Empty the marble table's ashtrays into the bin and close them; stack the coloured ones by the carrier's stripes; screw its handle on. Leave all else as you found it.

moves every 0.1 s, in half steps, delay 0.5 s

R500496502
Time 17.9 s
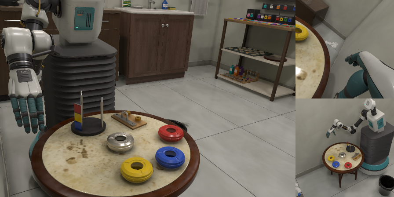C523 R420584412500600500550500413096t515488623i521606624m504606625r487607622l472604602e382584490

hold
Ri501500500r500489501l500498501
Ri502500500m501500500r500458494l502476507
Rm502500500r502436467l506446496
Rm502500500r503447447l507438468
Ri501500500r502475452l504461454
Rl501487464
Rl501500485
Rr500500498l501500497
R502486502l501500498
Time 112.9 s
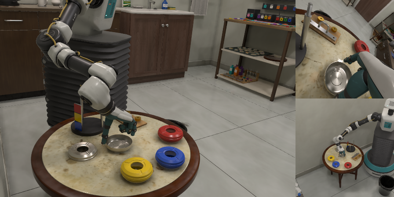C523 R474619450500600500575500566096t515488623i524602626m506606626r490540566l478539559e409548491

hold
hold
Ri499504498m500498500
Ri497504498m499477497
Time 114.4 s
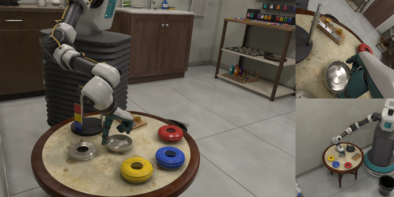C523 R474618449499600499568502574070t515488623i515602625m506544579r490540566l478539559e414550491

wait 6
Rt500510502i499495501
hold
Rt500509501i500496500
Rt500505500i500501499
hold
Ri500504498
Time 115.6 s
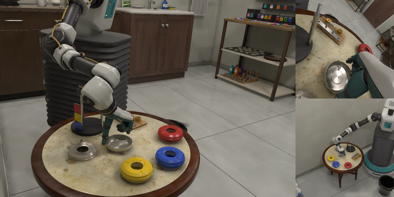C523 R474618449499600498568502574070t515488623i515603625m506544575r490540566l478539559e414550491

Ri500504498
Ri500504498
Rt500503501i500505499
Rt500511501i500498500m500500498r500500498l501501499
Rt500499500i500504498m500499500r499500500l501500500
Rt500497499
Ri500501498m500500501r500500501l500500501
Rt500503500i500497501
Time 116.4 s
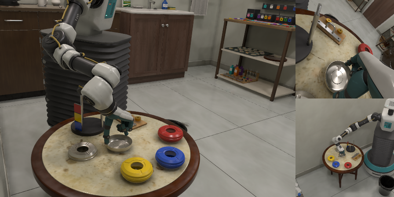C523 R474618449499600499568502574054t515500624i515593627m506544574r490540566l478539559e414550491

Rt500499500i500498500
hold
R496498502500498500500
R492504502498494502500
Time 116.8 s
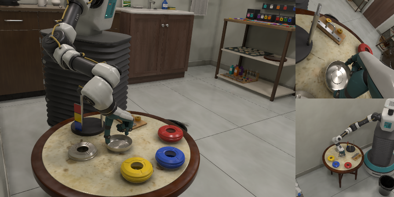C523 R474618449499600499568502574052t515502625i515596626m506543574r490540566l479539559e414550491

R492504502498494502500
hold
hold
R498496502
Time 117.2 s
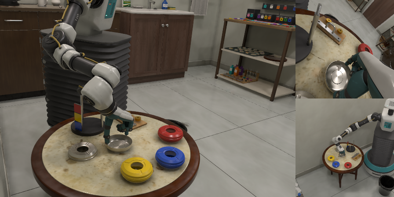C523 R474618449499600499568502574053t515501625i515594626m506544574r490540566l479539560e414550491

hold
hold
hold
R498512502
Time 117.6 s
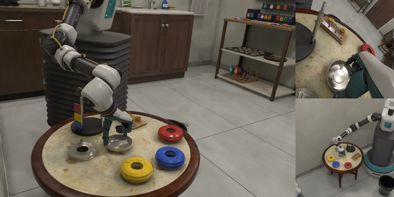C523 R473619449498600498565503576054t515500624i515594625m506544574r490540566l479539560e415550492

R496528502
R498530502
R498518502
hold
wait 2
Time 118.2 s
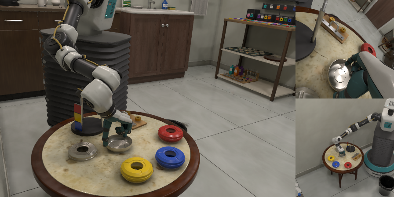C523 R472622449498600498565503576054t515500624i515594625m506544574r490540566l479539560e416551492

R498496500t500505500i500495500
R496496500
R496496500i500494500
R496496500t500503500
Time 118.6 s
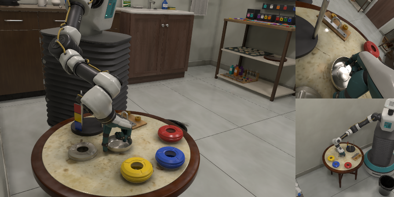C523 R472626449498600498565503576054t515500624i515594625m506544574r490540566l479539560e420553493

Rt500510500i500489500m500500498r500500498l500500498
Rt500504500i500495500m500500499r499500500l500500499
Rt500499500i500499500m500500501r500500501l500500501
Ri500505500m500500501r500500501l500500501
Rt500497500
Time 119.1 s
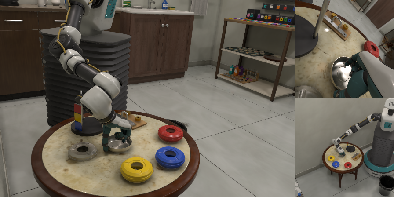C523 R472626448498600498565503576048t515504624i515590625m506544574r490540566l479539560e420553493

Ri500504500
hold
R498490504t500494500i500509500
R498478504
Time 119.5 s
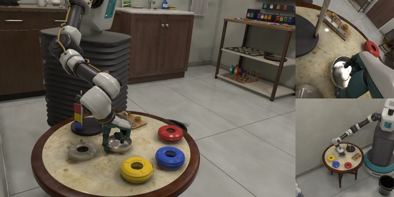C523 R472626448498600498565503576041t515508624i515584625m506544574r490540566l479539559e420553493

R498470504i500505500
R500468504i500499500
R502474504
Ri500498500
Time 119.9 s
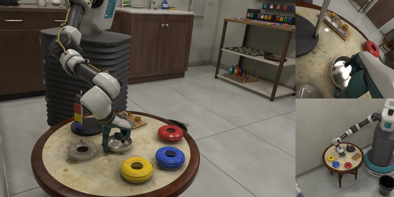C523 R472626448498600498565503576046t515505624i515589625m506544574r490540566l478539560e420553493

hold
hold
R500494504500502498500t500511500i500489500
R502494506502504496500i500488500
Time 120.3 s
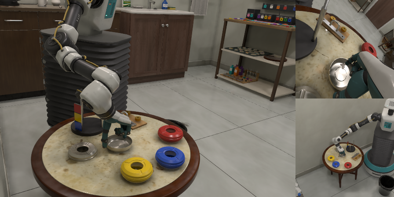C523 R472621448498600498565503576055t515500625i515595625m506544574r490540566l478539560e417551492

R502494508502506496500t500511500i500489500
R502496508502506496500t500510500i500489500
R502496508502506498500t500510500i500488500
R504494508504508498500t500509500i500488500
R504494508504508496500t500509500i500487500
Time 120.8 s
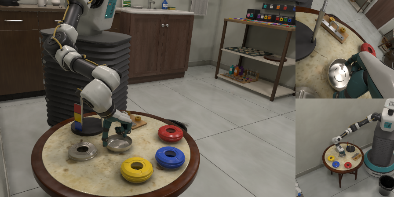C523 R472620448498600498566503575051t515501625i515592626m506544574r490540566l478539560e416550492

R502494508502506496500t500510500i501488500
R502496508502506496500t500510500i500494500
R502494506502506496500t500502499i500497499
R502496506504506496500t501506498i501492498m500500499r500500499l501500499
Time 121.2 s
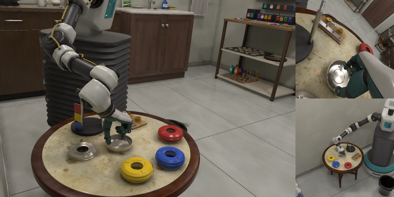C523 R473620449500600500569500573029t515515625i515576626m506544574r490540566l478539560e414550492

R502496508502506496500t500504500i500498500m500500501r500501500l501500500
R504496510502508496500t500503500m500500501r500501500
R504494508502508498500t499502501m500500501r500500501
R502494508504506496500t500503499i500496499m500500499r500499500
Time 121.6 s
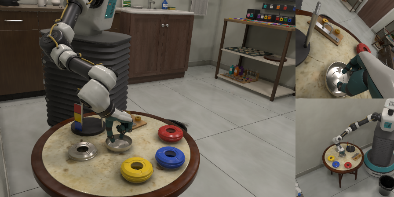C523 R474620451502600502572497570013t515525625i515563626m506544574r490540566l478539560e412549491

R502494506504506496500t501510497i502489496m500500497r500500497l500500498
R502494506502506496500t500501500i500501500m500500499r500500499l499500500
R504496508502506498500m500500501r500500501l500500501
R502496508502506498500r500500502l500500501
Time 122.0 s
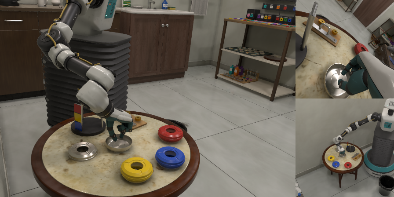C523 R475620452506600504575493565005t515531624i516559625m506543575r490541566l479539559e410549491

R504494508502508496500
R502494506502506496500
R502496506502506496500
R502496506502504498500
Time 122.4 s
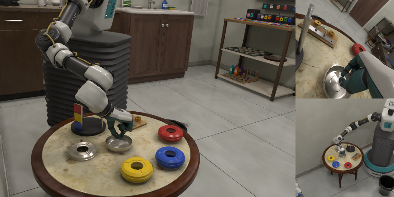C523 R476620453508599506578490562000t516538623i517553623m506544573r490540564l479539558e408548491

hold
hold
hold
R498512502
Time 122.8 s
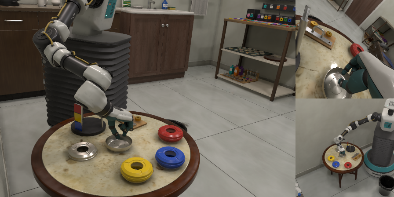C523 R477619454510599507581488558003t515534624i516560625m506544575r490540566l479539559e406547491

R500526502500502500500
R500528504500504500500
R500518504
R498506504500500496500
R500498502502500492500
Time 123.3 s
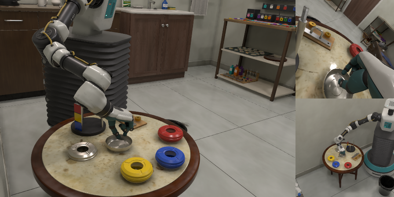C523 R478619454511599508582486556003t515533624i516560625m506544575r490540566l479539559e405547491

R500496504504500492500
R502496504506500492500
R500496504508500488500
R498494504510500486500t500499500
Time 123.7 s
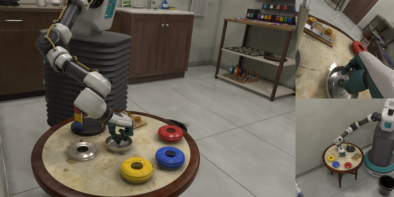C523 R478625455511599508583486555003t515533624i516560625m506544575r490540566l479539559e408551493

R498492504512500484500
R498492502510500484500t500499501
R498492502510500484500
R498490504508500486500
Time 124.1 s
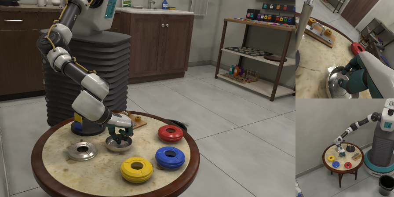C523 R478625455517598511582480554003t515534624i516560625m506544575r490540566l479539559e409551493

hold
Rt500501499
hold
hold
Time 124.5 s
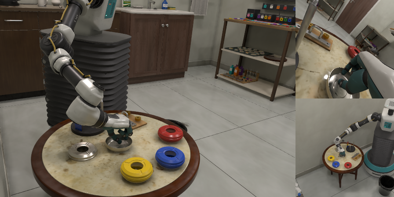C523 R478624455527595518579468552004t515533624i516560625m506544575r490540566l479539559e412551493

hold
R496494500502508496500
R494494498506514490500
R492496498506518488500
R494496498506518486500
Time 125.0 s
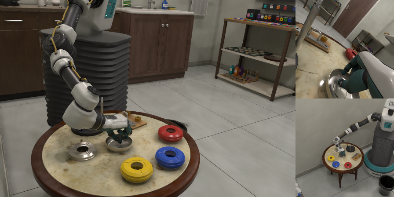C523 R479624455533592521577461551004t515533625i516560625m506544575r490540566l479539559e414551492

R492494500506520486500
R492494500506520486500
R492498500506516488500
R494500498504512490500
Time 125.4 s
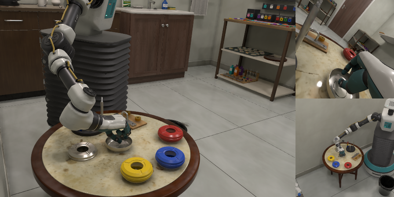C523 R478624455538590522578456545003t515534624i516560625m506544575r490540566l479539559e413551492

R498502502502508492500
R498500504502506494500
hold
R498498504t500499501
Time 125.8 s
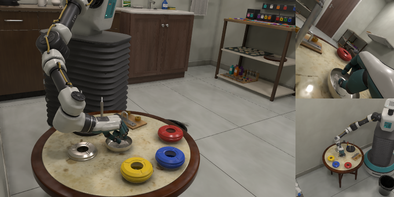C523 R477623454549585519579447532003t515533624i516560625m506544575r490540566l479539559e408551493

hold
Rt501497501
hold
hold
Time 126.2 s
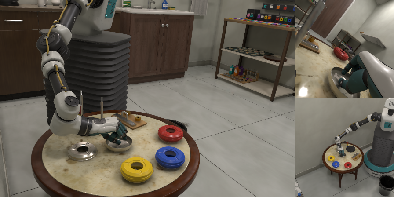C523 R477624453554582518578443526002t515534624i516560625m506544575r490540566l479539559e408552494

R500494504t501495501
R502494506
R504494508
R504494508t500496501
R504496508
R504496508
R506496510
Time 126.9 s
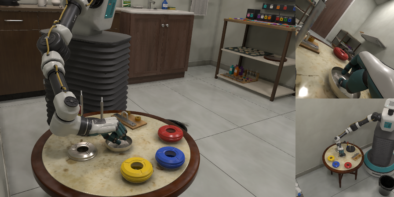C523 R477624453554582518578443526002t515535624i516560625m506544575r490540566l479539559e408552494

hold
R504498506
R502498506
hold
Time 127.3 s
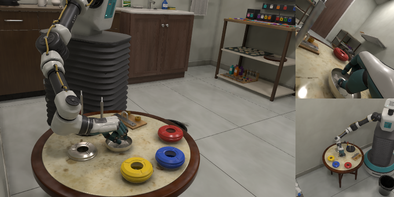C523 R478624454554582518578443526004t515533624i516560625m506544575r490540566l479539559e407552494

hold
hold
R498496504498496502500
R500496504498490504500
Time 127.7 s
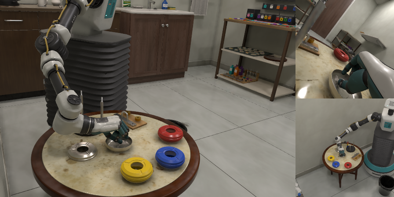C523 R479624455554582518578443526004t515532625i516560625m506544575r490540566l479539559e407552494

R500496504498488504500
R502496504500490502500
R502494504500492500500t501498500
R502494506
R500494506t500499500
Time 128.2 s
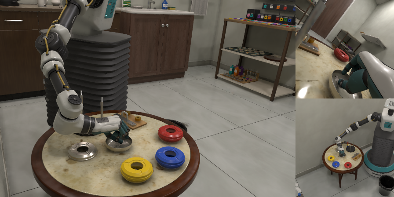C523 R479624455554582519578443527004t515533624i516560625m506544575r490540566l479539559e407552494

R500490504
R500488502t499500500
R500490504t500502500
Rt500502500
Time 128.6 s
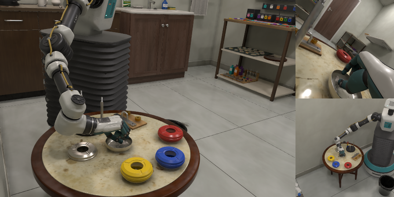C523 R479624455551583522576444533005t515532625i516560625m506544575r490540566l479539559e411552494

hold
hold
R500492504
R500490504
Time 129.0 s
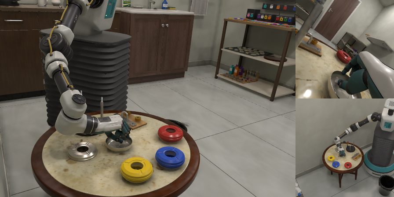C523 R480623456551583522576444534006t515531625i516560625m506544575r490540566l479539559e411552493

R500488504
R500490506
hold
hold
R500494502
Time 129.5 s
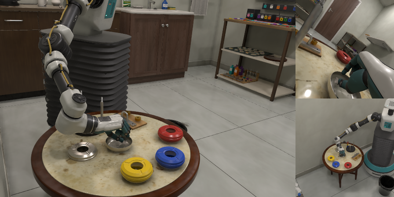C523 R480623456551583522576444534004t515533625i516560625m506544575r490540566l479539559e410552494

hold
hold
R500484502498500502500t499488500i499512500
R500476504496498504500t499476500i499524500
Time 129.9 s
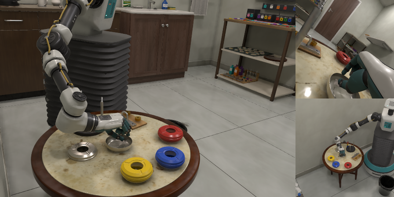C523 R480622456551583522576444534004t515533624i516560625m506544575r490540566l479539559e408551493

R502478506494492508500t500474500i500526500
R504488506490488514500i500518500
R506492506488486516500
R504494506488486516500
R504494506488486516500
R506494506488486516500
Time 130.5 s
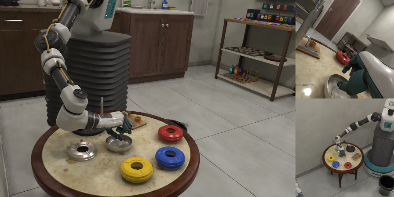C523 R480620456549584521577446535018t515523625i515570626m506544575r490540566l479539559e406550493

R506496506488486516500
R506496508488486516500
R506496508488486518500
R506496506488486518500
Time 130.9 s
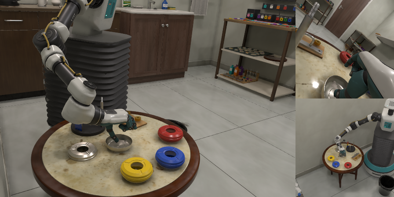C523 R481619457539590519578457545045t515506625i515588626m506544575r490540566l479539559e406548492

R506496508488486516500
R504496508486486516500
R504496506486486516500
R506498506488486516500
